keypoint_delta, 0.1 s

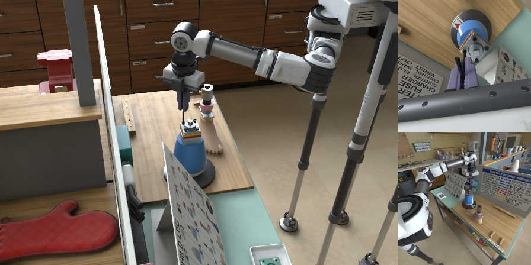R -25 795 1135, -1 100 1, 89 1 -46, 4. Base. Camera 1865, 2 62 79, 100 -3 0

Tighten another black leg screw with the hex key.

R501500500500500488497499512
